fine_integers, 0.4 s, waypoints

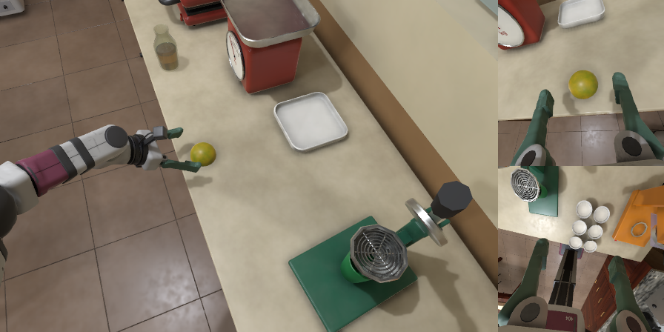R 530 4 452, 0 0 -100, 0 -100 0, 100. L 345 644 61, 81 9 -58, 11 -99 0, 98. Camera 314 193 765, 20 44 -88, 93 -37 3
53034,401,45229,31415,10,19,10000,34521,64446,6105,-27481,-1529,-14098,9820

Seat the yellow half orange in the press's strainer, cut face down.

53135,409,45173,31413,8,-1,10000,38554,64834,2134,-27510,-1521,-14035,7403
